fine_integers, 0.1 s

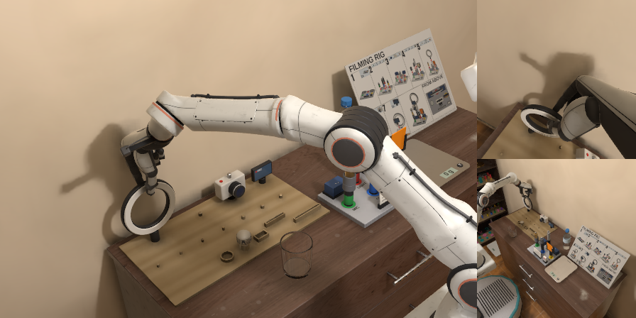R 812 308 995, 3 0 -100, 100 1 3, 10, tips 21 44 177, 22 89 179, 9 61 106, -14 57 94, -30 55 85. Base. Camera -320 829 1862, 67 -49 -55, -62 -78 -7
81186,30776,99480,21923,22193,401,980,2141,4396,17671,2195,8874,17862,891,6136,10588,-1394,5727,9406,-2990,5506,8502,0,0,0

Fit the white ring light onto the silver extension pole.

81195,30773,99480,21926,22193,399,279,2141,4895,17671,2295,8174,17862,881,6143,10608,-1406,5745,9365,-2961,5504,8504,-1,-4,0
